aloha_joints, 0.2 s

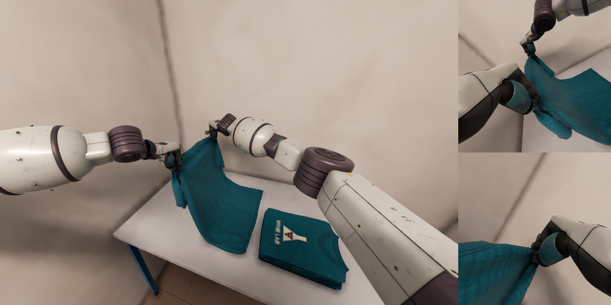R joints 94 3 -81 49 -134 32 -143, 1007 198 394, 43 22 -88, 79 38 48, 0, tips 21 48 154, 30 63 155, 4 59 153. L joints 111 72 -101 125 50 -55 59, 653 287 392, 24 -3 -97, -96 14 -24, 0, tips 23 -48 154, 31 -67 156, 6 -61 153. Torso joints 556. Base. Head 6 29. Camera 136 9 763, 87 9 -48, 10 -99 0
[1.941, 1.260, -1.771, 2.180, 0.877, -0.952, 1.028, 0.00, 0.023, -0.048, 0.154, 0.031, -0.067, 0.156, 0.006, -0.061, 0.153, 1.633, 0.052, -1.414, 0.848, -2.334, 0.561, -2.490, 0.00, 0.021, 0.048, 0.154, 0.030, 0.063, 0.155, 0.004, 0.059, 0.153, 0.556, 0.000, 0.000, 0.000, 0.101, 0.498]

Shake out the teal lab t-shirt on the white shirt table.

[1.935, 1.240, -1.764, 2.187, 0.879, -0.952, 1.029, 0.00, 0.026, -0.085, 0.137, 0.028, -0.038, 0.143, 0.007, -0.052, 0.148, 1.625, 0.112, -1.412, 0.932, -2.389, 0.594, -2.424, 0.00, 0.026, 0.086, 0.136, 0.028, 0.037, 0.143, 0.007, 0.049, 0.148, 0.556, 0.008, -0.004, 0.024, 0.103, 0.496]
